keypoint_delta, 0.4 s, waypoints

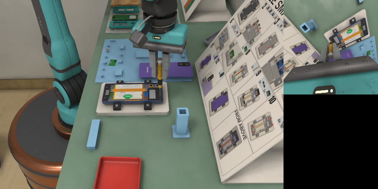R 30 387 519, 1 100 0, -95 1 32, 15. Camera 1364, -2 66 75, 100 3 0

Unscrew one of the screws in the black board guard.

R503502500484500521515500479
